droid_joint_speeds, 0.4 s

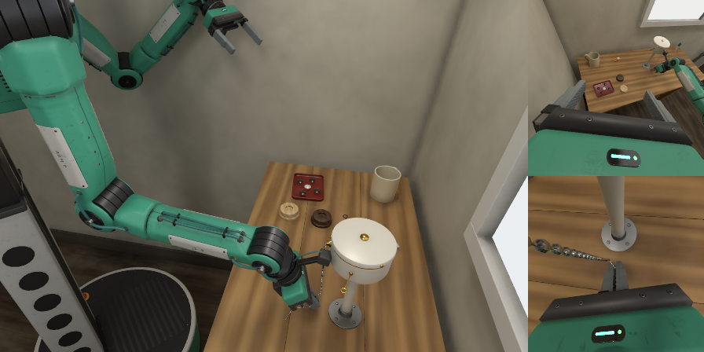R joints 2 -6 52 95 7 -63 -25, 418 -566 33, 44 -26 -86, -50 -87 1, 2. L joints 35 13 -26 112 -121 83 -20, 582 -10 443, 27 -78 -56, -94 -33 1, 110. Torso joints 848. Camera 70 -885 726, 44 67 -60, 84 -55 0

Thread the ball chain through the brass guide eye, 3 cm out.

[-0.07, 0.01, -0.01, 0.32, 0.06, -0.30, -0.01, 0.96, 0.00, 0.00, 0.00, 0.00, 0.00, 0.00, 0.00, 0.00, 0.000]
